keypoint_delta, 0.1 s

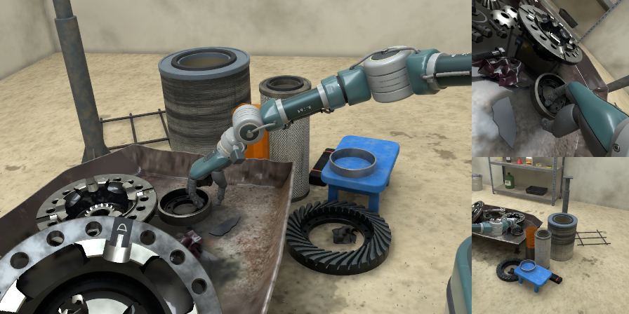R -105 637 948, 0 100 1, -100 0 6, 26, tips 15 26 124, 24 67 125, 6 67 125, -10 40 66, -22 39 59. Camera 825, -3 48 88, 100 6 0

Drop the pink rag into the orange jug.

R500500500491499500509499499t500505500i500495500m500495500r500500500l501500500
